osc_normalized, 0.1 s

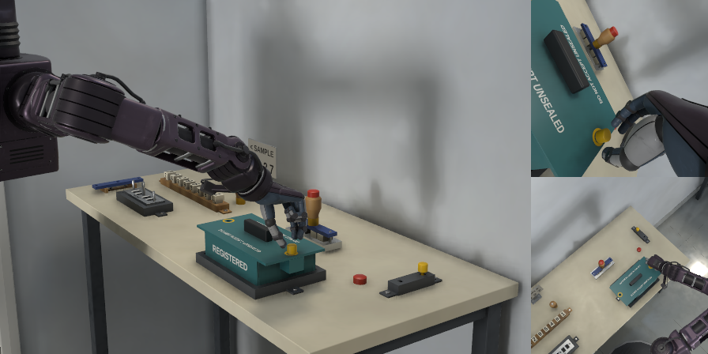R 355 -482 104, 16 -26 -95, 98 17 11, 26, tips 13 20 104, 20 59 105, 6 58 105, -8 35 51, -18 33 46. Base. Camera -501 -1494 585, 60 75 -27, 78 -62 -1

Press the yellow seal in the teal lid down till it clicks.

[-0.027, -0.018, -0.007, 0.000, 0.000, 0.000, 0.37, 0.000, 0.000, 0.000, 0.000, 0.000, 0.000, 0.000, 0.000, 0.000, -0.006, 0.006, 0.003, 0.000, 0.000, 0.000, 0.000, 0.000, 0.000]
